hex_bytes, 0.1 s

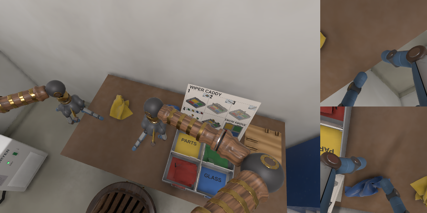R -22 884 322, 1 100 0, -67 1 74, 45, tips 0 -32 179, 146 0 157, 0 32 179, -146 0 158. L -491 948 454, 0 100 -1, -21 -1 -98, 46, tips 0 33 179, 146 0 157, 0 -33 179, -144 0 159. Base. Camera 1090, 0 88 48, 100 0 0

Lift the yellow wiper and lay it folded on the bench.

800800800800800800C538008008008008008008008008008008008008827C280C7F87FD72FC3E800800800800800800800800800800800800800800800
